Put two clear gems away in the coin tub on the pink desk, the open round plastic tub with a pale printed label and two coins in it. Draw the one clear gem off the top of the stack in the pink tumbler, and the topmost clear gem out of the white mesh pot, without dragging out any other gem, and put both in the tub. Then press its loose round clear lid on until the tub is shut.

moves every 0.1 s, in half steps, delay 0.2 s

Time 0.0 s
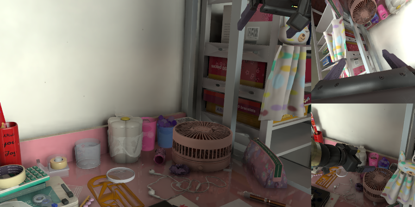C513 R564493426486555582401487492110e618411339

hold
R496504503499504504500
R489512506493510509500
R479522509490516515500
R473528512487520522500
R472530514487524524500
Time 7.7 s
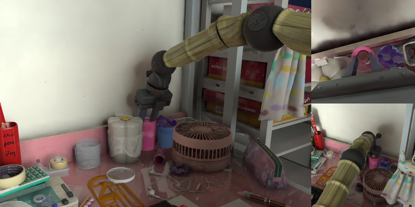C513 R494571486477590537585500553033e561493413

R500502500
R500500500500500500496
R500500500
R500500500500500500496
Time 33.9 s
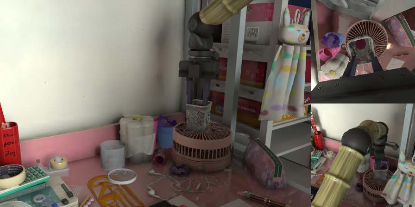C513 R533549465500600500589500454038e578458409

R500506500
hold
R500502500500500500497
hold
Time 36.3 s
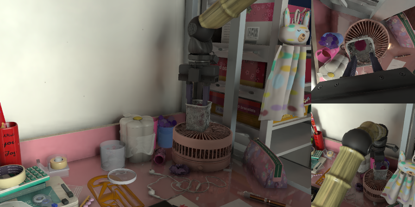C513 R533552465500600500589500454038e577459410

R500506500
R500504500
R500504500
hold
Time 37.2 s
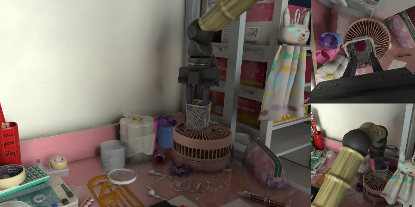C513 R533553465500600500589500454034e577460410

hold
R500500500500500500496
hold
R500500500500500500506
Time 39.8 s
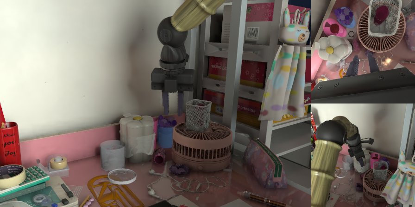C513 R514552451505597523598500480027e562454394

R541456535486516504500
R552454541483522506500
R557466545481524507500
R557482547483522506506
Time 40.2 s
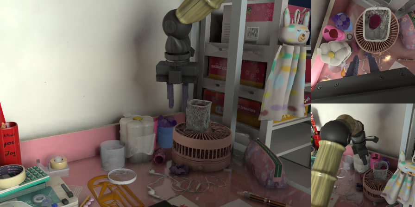C513 R520545456505599515596500471027e570453400

R550496542485518506500
R541500535489516506500
R525502519492510503500
R509500507
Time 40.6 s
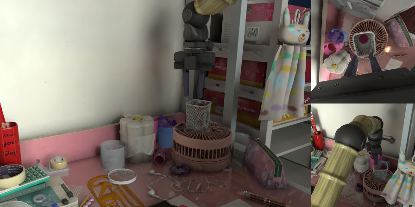C513 R532542465501600502590500457033e578456407

R500500500
hold
hold
hold
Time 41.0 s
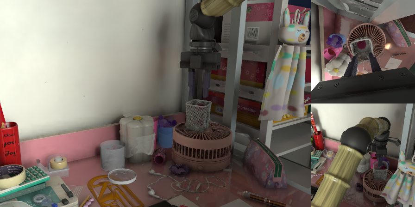C513 R534542467500600500589500454033e579456409

hold
R500500498497502492494
R499502496492502485500
R499506494489500477500
R499506494486500474500
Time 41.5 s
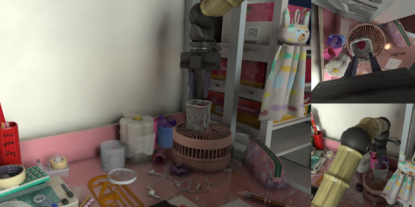C513 R534542467504600498588496453027e576459409

R499504494486500474500
R499504494486500474500
R499504494489500475500
R501504494489502481500
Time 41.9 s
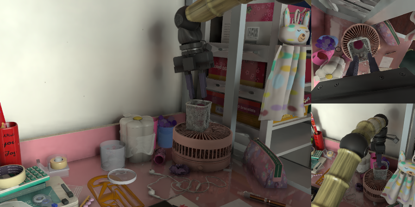C513 R534543466520597490586478454027e569470411

R501502496494502489500
hold
hold
hold
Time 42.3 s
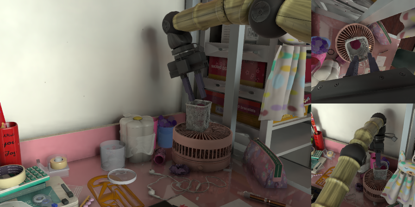C513 R534544465533593482581463456027e563487413

hold
R500506500500498500500
R502514498500496500500
R504522497500494500500
R506524499
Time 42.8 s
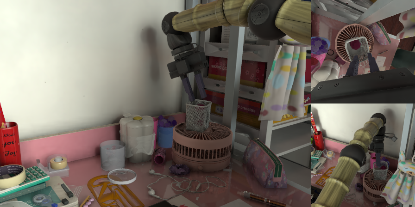C513 R534545465533593483582463456027e563486413

R506524499498496498500
R504520499497496496500
R500514500
hold
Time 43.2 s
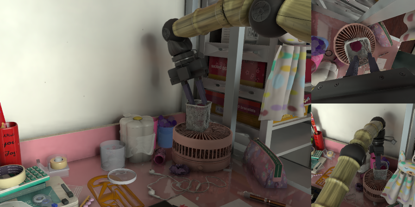C513 R535550464535592483583461460027e563487413

hold
hold
R500500498
hold
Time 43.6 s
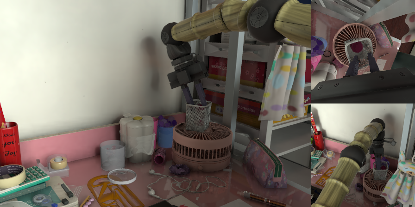C513 R535551464535592483583461460027e562488413

hold
R500500500
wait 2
R500504500
R500506500
R500508500
R502510500
R502512500
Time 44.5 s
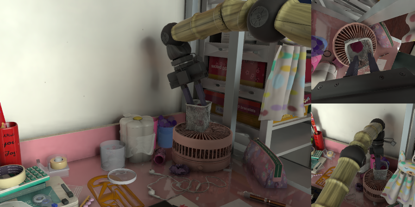C513 R535551464535592483583461460027e562488413

hold
R502510500
hold
hold
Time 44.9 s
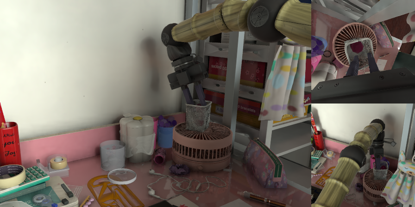C513 R535552464535592483583461460026e562488413

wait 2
R500504500500498500500
R500502500
R500500500503498506500
R498498500503500510500
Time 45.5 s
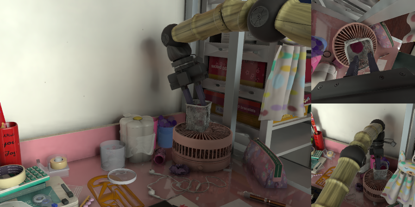C513 R535552464535592484583461460026e562487413

R498494500503500510500
R496492501503500506500
R498492500
hold
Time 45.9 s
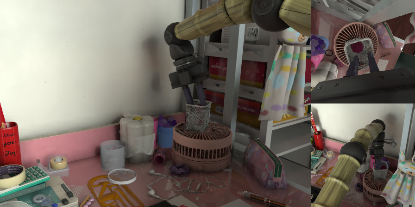C513 R535552465530594486585467460027e565480412

hold
R500500500500500500494
hold
hold
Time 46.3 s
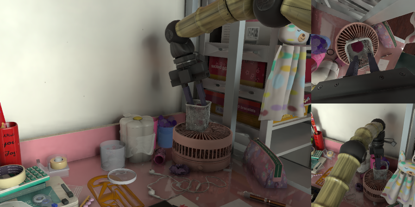C513 R535551465530595486586467460027e565480412

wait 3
R500500500500500500504
hold
R500502500
R502504500
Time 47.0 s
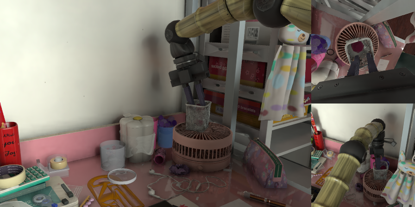C513 R535551465530595486586467460025e565480412

R502506500
R502504500
R502504498
hold
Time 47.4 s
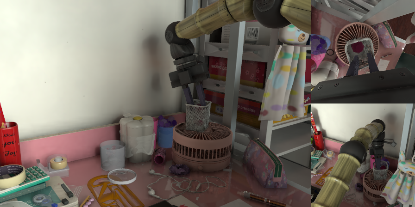C513 R535552465530595486586467460025e565481412

hold
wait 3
R502502500
R502504500
R502504500
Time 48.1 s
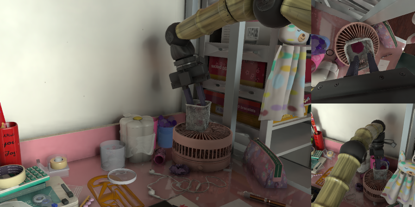C513 R535553464530595486586467460025e565480412

R500504498
R500504498
hold
R502502500
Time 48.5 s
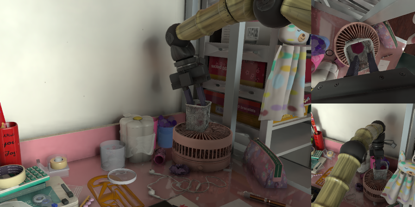C513 R535553464530595486585467460025e565480412

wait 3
R500502500
hold
hold
R500502500500500500497
hold
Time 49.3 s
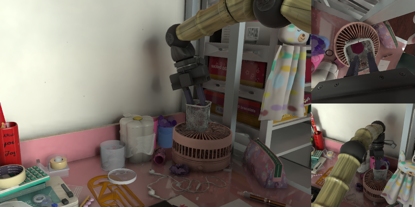C513 R535554464530595486585467460025e565480412

R500500500500500500497
R500500500500500500497
R500500500500500500497
R500502500500500500497
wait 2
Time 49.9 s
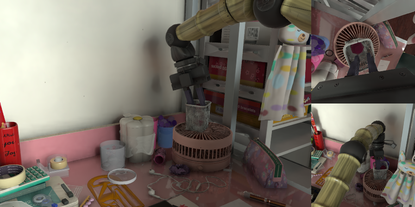C513 R535554464530594486585467460020e565480413

hold
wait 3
R500498500
R498496500
R498496500
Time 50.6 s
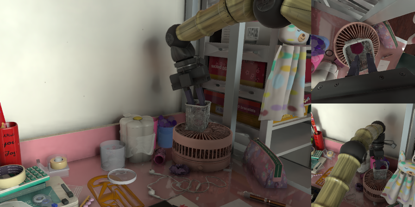C513 R535554464530594486585467460020e565480413

R498496500
hold
hold
hold
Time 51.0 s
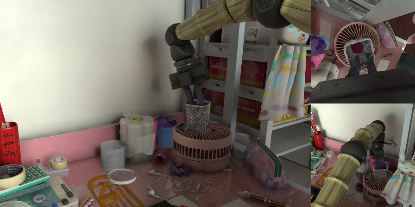C513 R535553465530594486585467460019e565481412

hold
R500498498500500502503
R499498496503500504500
R500498498503500508500
R500500498503500510500
hold
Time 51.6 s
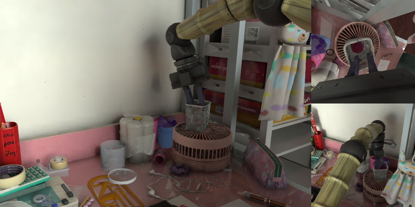C513 R535553464528595487586469459022e566477412

R500502500
R500502500
hold
hold
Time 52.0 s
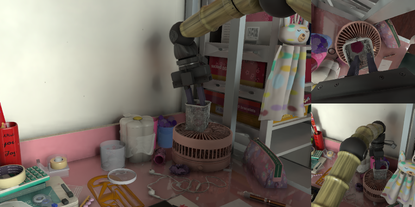C513 R535553464524596488587473459022e567475412

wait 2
R500500500
R500502500
hold
R500502500
hold
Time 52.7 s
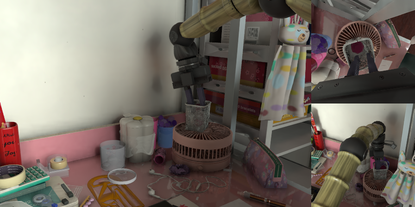C513 R535554464525596488587473459022e567475412

R500502500500500500497
hold
R500502500500500502497
hold
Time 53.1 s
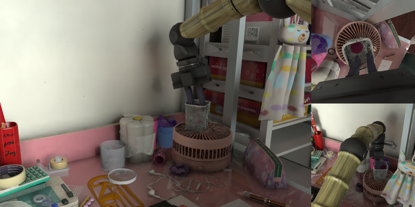C513 R535554464525596488587473459020e567475412

R500504498500500500497
hold
R500504500500500500497
hold
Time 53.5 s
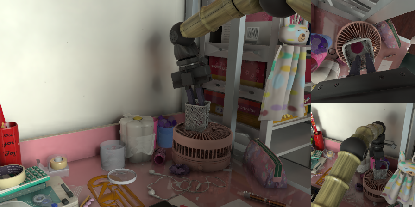C513 R535553464524596489587473459016e567475412

R500504500500500500497
hold
hold
R502506498
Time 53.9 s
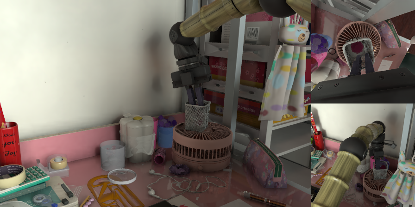C513 R535553464524596489587473459012e567475412

hold
hold
R500498500
R500492500498500500512
R498484502501500504500
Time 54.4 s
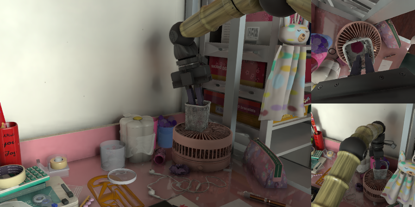C513 R535553464524596489587473459012e567475412

R497478505505502509506
R499476508508504515500
R502476512509504519510
R506478517509504521500
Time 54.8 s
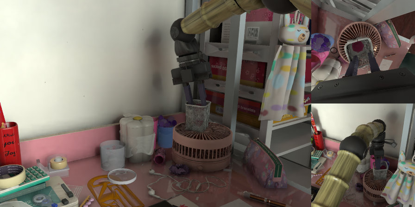C513 R534550465520598491588478458030e569469411

R511480523509504521500
R513486522508504517500
R511490519506504513500
R506494511503502508500
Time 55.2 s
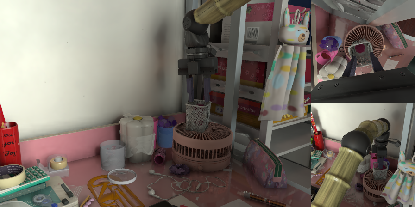C513 R536545469505600497589494454040e577461411

R505498505503500504500
hold
hold
hold
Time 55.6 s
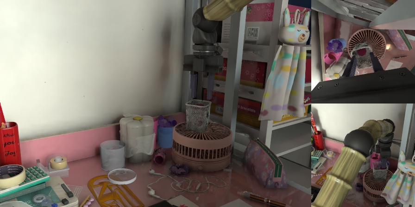C513 R537545471500600500588500453040e579459411

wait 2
R488500504498496498518
R479502507497492494500
R481506507497494492500
R490508503497498492500
